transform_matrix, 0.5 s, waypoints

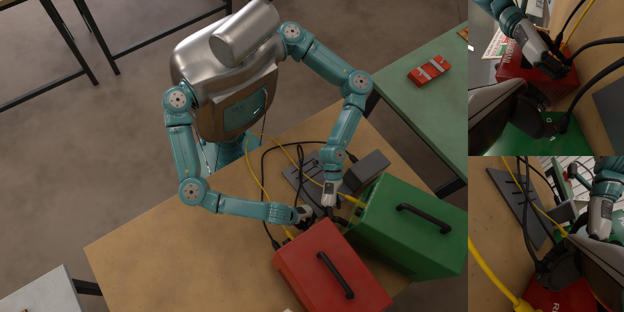R 617 -70 65, 38 -1 -93, 4 100 0, 17, tips 15 32 124, 19 64 125, 4 64 125. L 654 45 108, 60 15 -79, -44 88 -17, 37, tips 15 -21 124, 21 -73 125, 4 -72 125. Base. Camera 720 -438 1334, -35 23 -91, 57 82 -1
right matrix: -0.925 0.039 0.377 0.617 0.036 0.999 -0.014 -0.070 -0.377 0.001 -0.926 0.065; gripper: 0.017; thumb: 0.015 0.032 0.124; index: 0.019 0.064 0.125; middle: 0.004 0.064 0.125
left matrix: -0.668 -0.439 0.601 0.654 -0.448 0.882 0.146 0.045 -0.594 -0.172 -0.786 0.108; gripper: 0.037; thumb: 0.015 -0.021 0.124; index: 0.021 -0.073 0.125; middle: 0.004 -0.072 0.125
base: 0.000 0.000 0.000

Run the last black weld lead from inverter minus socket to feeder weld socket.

right matrix: -0.926 0.031 0.376 0.619 0.028 1.000 -0.013 -0.070 -0.376 -0.001 -0.927 0.066; gripper: 0.002; thumb: 0.020 0.064 0.109; index: 0.020 0.039 0.115; middle: 0.004 0.051 0.120
left thumb: 0.015 -0.020 0.125; index: 0.020 -0.073 0.125
